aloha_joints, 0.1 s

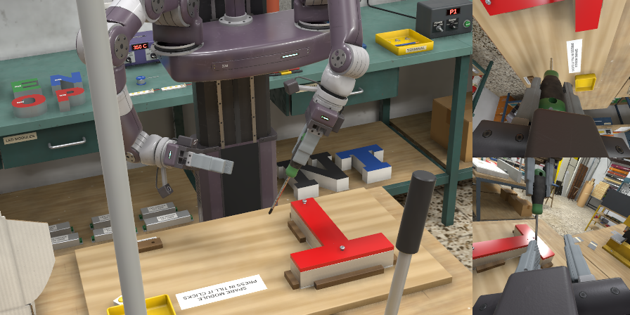R joints 41 72 24 106 -88 -87 -52, 390 -184 1103, 67 74 -7, 66 -55 50, 38. L joints -16 31 42 71 44 41 50, 463 -31 1136, -7 -45 -89, 94 -33 10, 31. Torso joints 962. Base. Camera 1752 -547 1854, -85 25 -46, 30 95 -5
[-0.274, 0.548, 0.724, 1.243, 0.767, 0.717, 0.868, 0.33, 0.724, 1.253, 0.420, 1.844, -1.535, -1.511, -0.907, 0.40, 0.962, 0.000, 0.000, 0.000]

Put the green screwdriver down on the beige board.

[-0.246, 0.441, 0.942, 1.211, 1.087, 0.721, 0.246, 0.23, 0.550, 1.270, 0.455, 1.846, -1.372, -1.585, -0.953, 0.40, 0.962, 0.000, 0.000, 0.000]
